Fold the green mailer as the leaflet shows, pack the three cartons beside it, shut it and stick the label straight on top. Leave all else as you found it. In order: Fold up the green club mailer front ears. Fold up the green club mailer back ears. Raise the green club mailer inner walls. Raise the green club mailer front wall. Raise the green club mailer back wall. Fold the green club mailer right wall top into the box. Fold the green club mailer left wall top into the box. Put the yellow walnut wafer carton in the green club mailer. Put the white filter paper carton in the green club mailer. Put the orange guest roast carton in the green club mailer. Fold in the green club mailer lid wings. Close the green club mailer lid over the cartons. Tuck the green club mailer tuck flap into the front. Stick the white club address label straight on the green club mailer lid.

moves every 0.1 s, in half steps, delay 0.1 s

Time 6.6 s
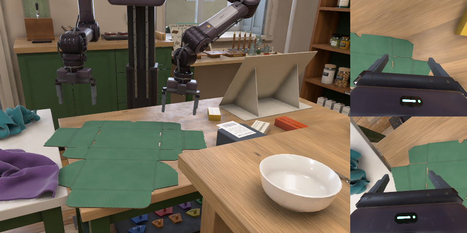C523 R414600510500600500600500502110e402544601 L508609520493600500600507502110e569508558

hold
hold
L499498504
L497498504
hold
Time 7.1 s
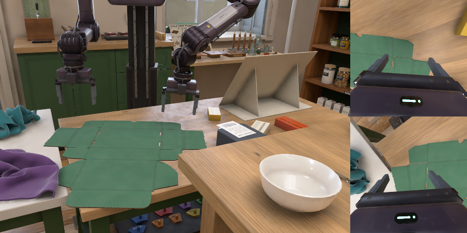C523 R414600510500600500600500502110e402544601 L508609520493600500600507502110e569508558

hold
L500498502
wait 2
R503496494496500501500
R510490477491498502500
R520482459485496503500
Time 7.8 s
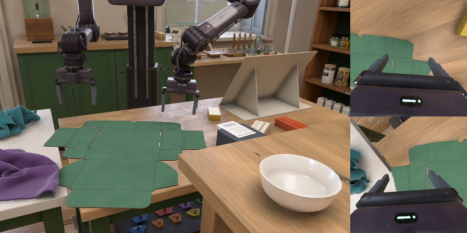C523 R414599510500600499600501502110e402544600 L508609520493600500600507502110e569508558

R531474443477496502500
R543466433473494503500
R556460427467492502500e468498451
R568456427464490497500e463496446
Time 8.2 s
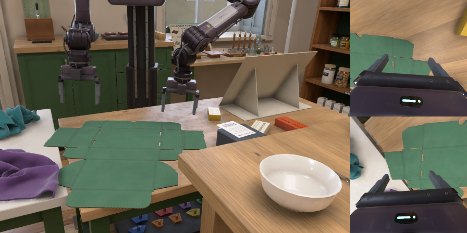C523 R421594497497599483600504505110e397544594 L508609520493600500600507502110e569508558

R579456433465488494500e462490442
R587458445465484490500e459484438
R592466466470482486500e453480436
R586482487479482484500e453474436
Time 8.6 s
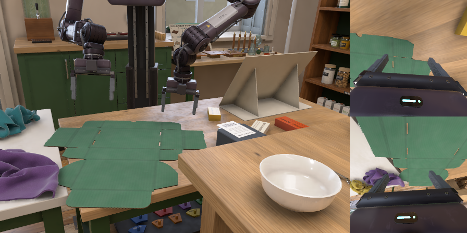C523 R438585482503591458599503513110e387542581 L508609520493600500600507502110e569508558

R574500509489480482500e450466438
R553518532499480484500e448460442
R527536550509484485500e449456446
R499552561520490489500e450452450
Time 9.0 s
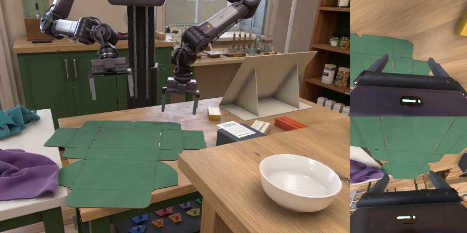C523 R455584483520585451596494527110e376535567 L508609520493600500600507502110e569508558

R469560570527496495500e453450455
R442562575533502500500e454448461
R419560575536508505500e457450468
R408554571537512509500e464452475
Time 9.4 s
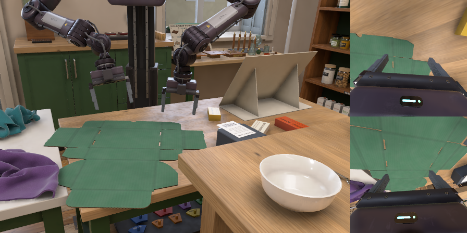C523 R449597497525591467595485528110e364524558 L508609520493600500600507502110e569508558

R404544568534516512500e469456480
R406532560530518514500e475460483
R415522552526518513500e480468488
R429514542522516512500e485476491
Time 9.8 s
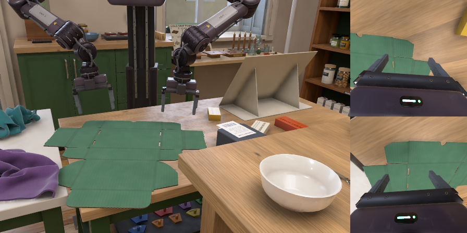C523 R429607511514598489598487513110e356514554 L507609520493600500600507502110e569508558

R450508531517512509500e491484492
R470502519509506506500e495490495
R488500508504502503500
hold
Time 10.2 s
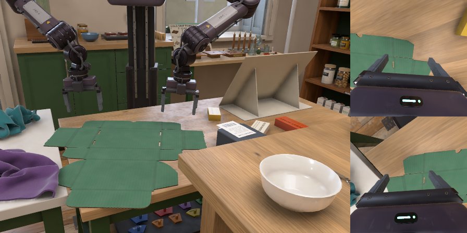C523 R417609518507600500600493502110e353509553 L507609520493600500600507502110e569508558

hold
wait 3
R500498502
R499498504
hold
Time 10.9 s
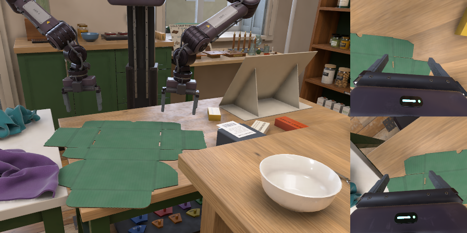C523 R417609518507600500600493502110e353510553 L507609520493600500600507502110e569508558

hold
hold
R504512503500500500460 L498514502500500498460
R508528503500500500460 L495528503500498498460
R508536501500500500460 L493536503500500500460
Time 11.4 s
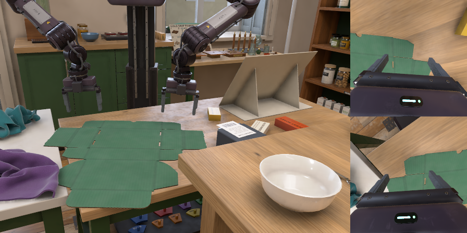C523 R417610518507600500600493502110e354510553 L507610520493600500600507502110e568509558

R508538501 L492540501
R508540503498500500460 L491540502498500500460
R508536503498500500471 L491536502498500500470
R506526501 L496526501
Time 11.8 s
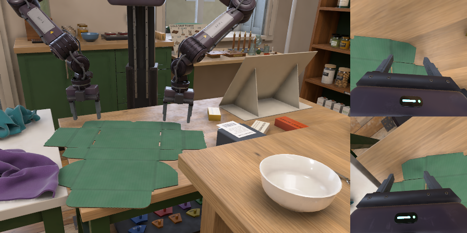C523 R419619518507600500600493502074e358514553 L506619520493600500600507502076e564513558

R506518501 L495516503
R502512502 L498512502
R500508502 L500510502
R500506502 L500506502
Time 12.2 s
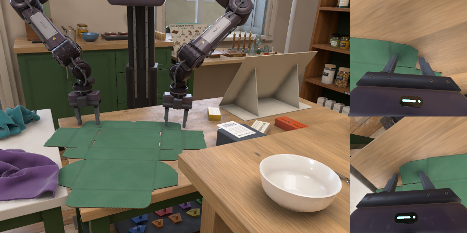C523 R420624518507600500600493502060e360516553 L505624520494600500600506502060e562515557

hold
hold
R502502500 L500502502
R504500501 L498500502
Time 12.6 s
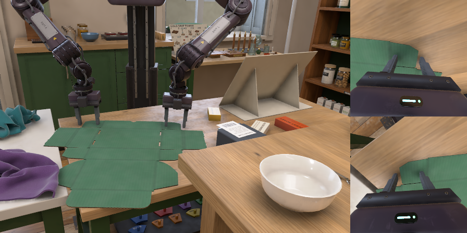C523 R420624518506600500600494502060e360516553 L505624520494600500600506502060e562515557

R512498500 L489498502
R518498501 L482498501
R514498503 L484498501
R508496503 L491498502
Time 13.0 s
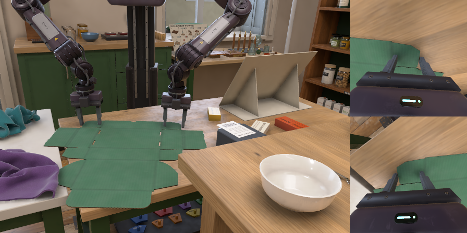C523 R422624518506600500600494502060e361517552 L503624520494600500600506502060e561516557

R508494503 L491494502500500500500
R508490503500500500500 L491490504
R510490514 L494490513500500500500
R511494526e498498500 L495494526
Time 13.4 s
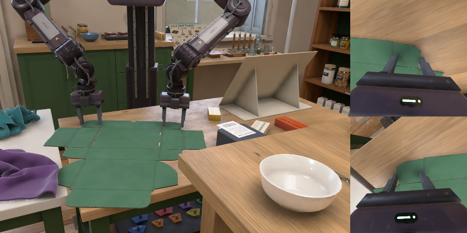C523 R422623518505600500600495502061e361517552 L503623520496600500600504502061e561516557

R512498543500500498500 L496498542e514494511
R515498554 L498498555
R514498559 L499496559
R514496557 L499498559
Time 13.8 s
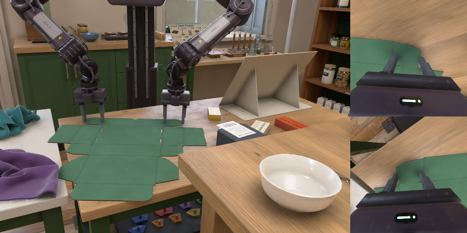C523 R423623526504600500600496502061e359517554 L504623528497600500600503502061e564515560

R514498547 L497498548
R512498535 L496498534
R509498520 L495498517
hold
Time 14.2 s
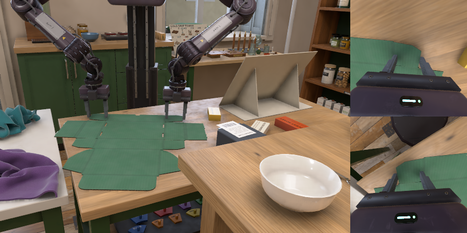C523 R424623537504600500600496502061e357518558 L505623538497600500600503502061e568514564

hold
hold
R508494501 L491494502
R508488503 L491488502
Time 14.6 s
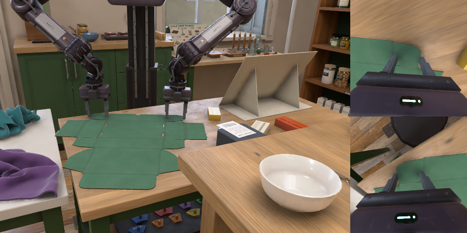C523 R424623537504600500600496502061e357518558 L505623539497600500600503502061e568514565

R510478502499500504500 L487480502500500498500
R514472503498500510500 L484472501499500492500
R518472501499500514500 L482470501501500486500
R520474502501500516500 L480474500501500484500
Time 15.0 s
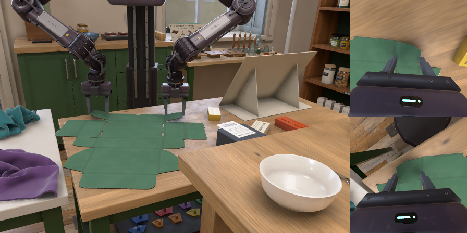C523 R425619538498600500600502502061e358518557 L504619539502600500600498502061e567515563

R516484501499500506500 L486486499499500494500
R506498501500500490500 L494498501499500508500
R491514502501500472500e444470526 L508514503501500529500
R481522503500500455500e420456546 L517522505500500547500
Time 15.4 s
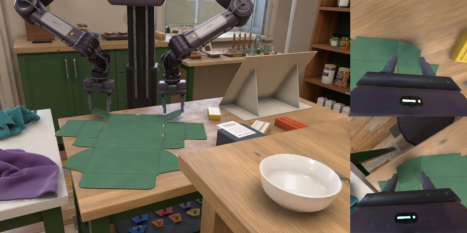C523 R426617537497600500600503502061e362519555 L503617539504600500600496502062e564516561

R483518503500500445500e425456555 L516518503498500555500
R487510502500500445500 L512510500498500555500
R500498498499500449500 L500496498497500552500
R511484498499500451500 L488484498497500548500
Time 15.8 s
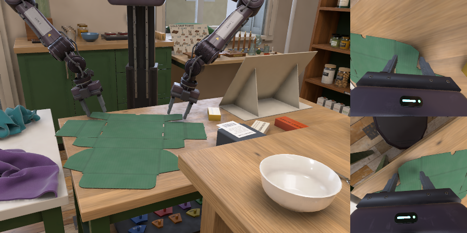C523 R423621538534594501594465501060e347511566 L506621539466594500594534502060e576508572

R514470499500500457500 L486470499498500542500e516480513
R516458501501500464500 L482458501499500536500
R526452503500500478500 L473452501498500522500
R538454503499500494500 L463456501499500506500
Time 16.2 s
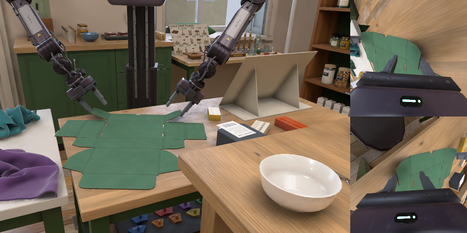C523 R426613537560580501580440501060e342507571 L502613539440580499580560502060e580503577

R552466503499500508500 L449468503502500490500
R562482503499500518500 L439480501499500482500
R567498502492500523500e534532468 L433498500492500478500
R562512503486502522490e540538471 L435514500486500477490
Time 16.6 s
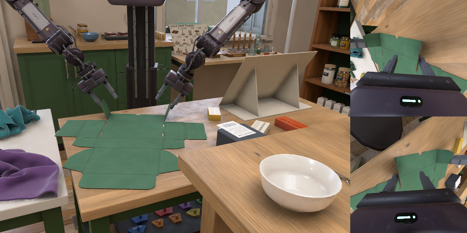C523 R439607538554584500584446502060e343508569 L490607539446584498584554501060e579504575

R550528505489502516500 L449528503489498484500
R536538505494500511500 L465536504494498489500
R524538502497500508500 L475538504497500493500
R516536503 L484536501499500496500
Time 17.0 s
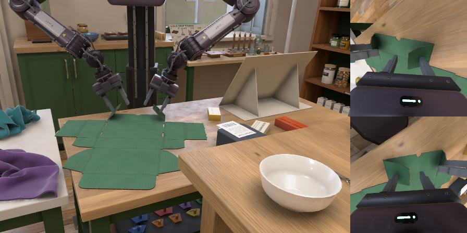C523 R449614538544590493590456506056e352517564 L480614539457590492590543498056e572513571

R510526502500500502500 L490526500
R504518501 L496518501
hold
R498496502500500502500 L502498502499500496500
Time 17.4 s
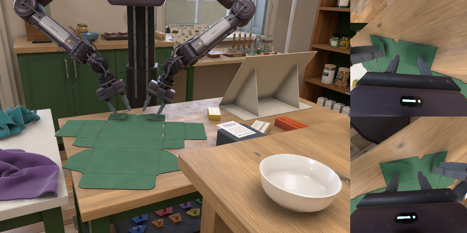C523 R451619538543590493590458506050e356521563 L478619539458590491591542498050e568517570

R491470502497502516500 L510470502499498484500e503490486
R475442502497504530510 L524442502497496471510e506480479
R439442501497504540500 L563442501497496459500
R408460491498504544500e496480479 L592462497500496455500
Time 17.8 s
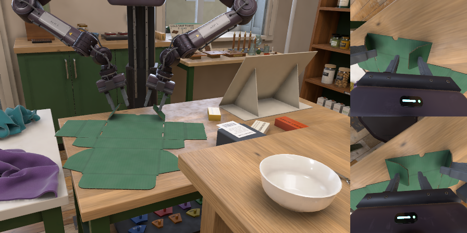C523 R446611538528596491596472504050e356519562 L482611539473596490596527500050e569515568

R427488454500502531500e510488469 L573488458503498470500
R463512416504502513500e523496464 L539510418504500489500
R473520402506502503500e527498462 L528520401505500497500
R469518401506500501500 L532518402507500497500
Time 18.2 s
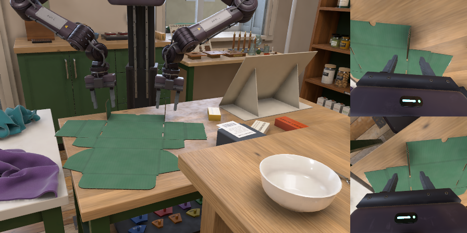C523 R433610526510599492599490502060e358516556 L496610527490599491600510501060e568513563

R464516406506500501500 L537516407507500497500
R462514410506500503500 L541514410504498499500
R468514409504500503500 L535514409504500499500
R477514404504500503500 L528514405505500497500e443496443
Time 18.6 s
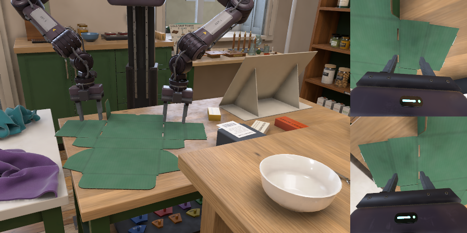C523 R426614504508600497600492502060e363515549 L505615505492600496600508502060e562513555

R484514399506500503500 L518514402505500497500
R491514405 L511514404504500499500
R494508444502500500500 L506508444
hold
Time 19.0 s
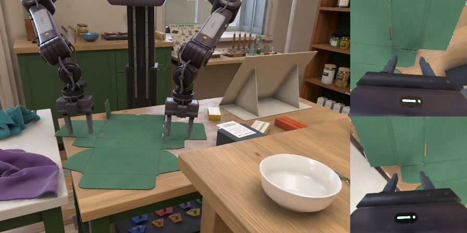C523 R423618483508600500600492502060e378514538 L508618484493600500600507502060e548512542

R497494506 L503496507
hold
hold
hold
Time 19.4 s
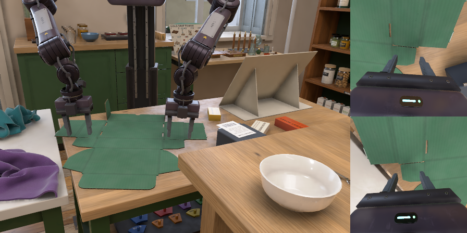C523 R423617483507600500600493502060e379514537 L509618484493600500600507502060e546512541

R500502498
L500500500
hold
hold
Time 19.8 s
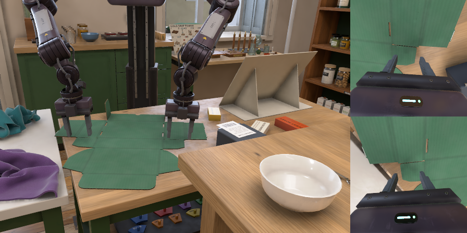C523 R423618482507600500600493502060e380514537 L509618484493600500600507502060e546512541

hold
hold
R500518502 L497516504
R502532502500500502500 L493530503
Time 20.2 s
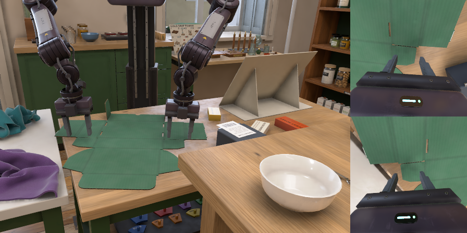C523 R423618482507600500600493502060e380514537 L509619484493600500600507502060e546512541

R501528504 L495526503
R504514501 L496514501
R511504504 L489506502
R516500503 L483500503
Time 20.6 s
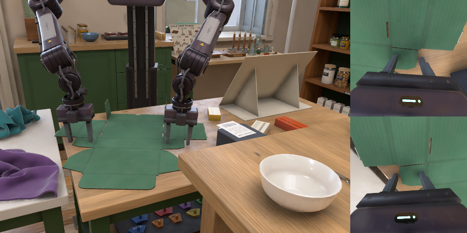C523 R423624482506600500600494502060e385516537 L508624484493600500600507502061e541514540

R514498503 L483498503
L489498502500500500500
R508490501500500500500 L492490501500500500500
R508482501500500502500 L491482502500500498500
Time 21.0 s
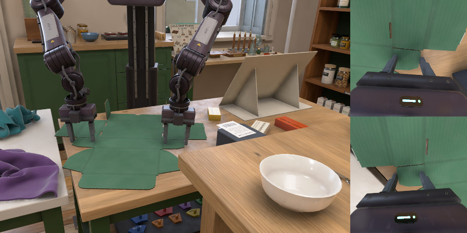C523 R425624482505600500600495502060e386516537 L506624484495600500600505502061e540515540

R512472502499500506500 L489472502499500494500
R514468503498500510500e513486484 L486468501500500490500
R518470503499500514500 L482470501501500486500
R520474504499500516500 L479474502499500484500
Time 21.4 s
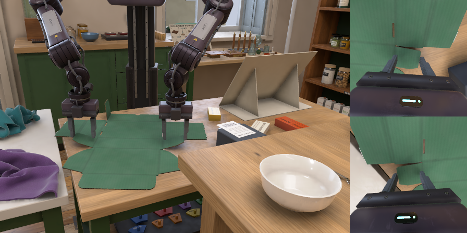C523 R426619482497600500600503502060e386514535 L505619484502600500600498503061e540513539

R514484503501498506500 L486484501499502494500
R506498503501498492500 L493496503501502508500
R491512502501500472500 L508512503501500529500
R479522502500500453500 L520524504500500545500
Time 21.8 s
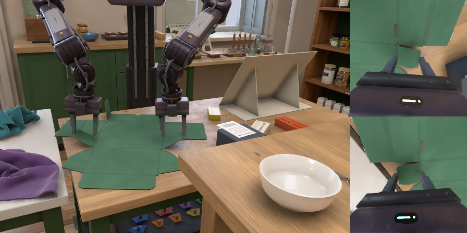C523 R427617482496600500600504502061e389513533 L504617484504600501600496502061e538512537

R481520503500500445500 L518520503498500553500
R487510502500500445500 L512508502498500555500
R500496502499500449500 L500496502497500552500e514502511
R512484502498500453500 L489484502498498546500
